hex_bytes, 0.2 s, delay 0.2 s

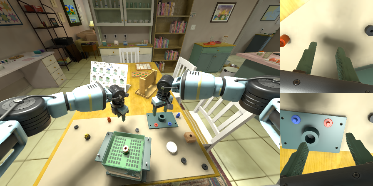R 124 453 380, 0 100 -1, -91 -1 -40, 69. L -122 511 382, 0 100 0, 77 0 -64, 36. Base. Camera 619, 0 62 78, 100 0 0

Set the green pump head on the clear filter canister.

77C76A9627FF7FC8E5602800800800800800800AC9800800800
